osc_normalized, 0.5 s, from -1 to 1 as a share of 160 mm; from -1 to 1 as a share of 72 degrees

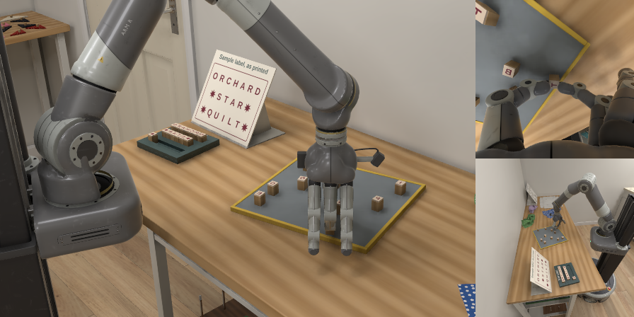R 529 -142 37, -2 -4 -100, -41 -91 4, 12, tips 0 -20 158, 30 117 163, 0 15 160, -30 115 165. Base. Camera 45 -1201 748, 24 87 -44, 95 -30 -5

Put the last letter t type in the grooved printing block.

[-0.022, 0.040, 0.226, 0.000, -0.001, -0.007, 1.00, 0.000, 0.000, 0.000, 0.000, -0.080, 0.055, 0.000, -0.008, 0.004, 0.000, -0.078, 0.042, 0.000, 0.000, 0.000]
